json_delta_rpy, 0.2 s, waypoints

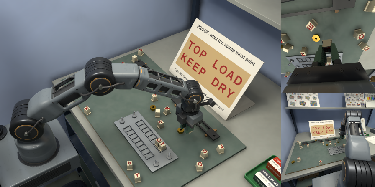R 593 -239 94, 1 1 -100, 7 -100 -1, 19. Base. Camera -12 -851 1070, 39 62 -69, 84 -54 0

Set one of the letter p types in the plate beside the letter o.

{"arm": {"position": {"x": -27.4, "y": 15.0, "z": 0.7}, "rotation": {"roll": 0.2, "pitch": 0.4, "yaw": -22.3}, "grip": 0.00}, "base": {"forward": -0.1, "left": 0.0, "turn_left": 0.0}}
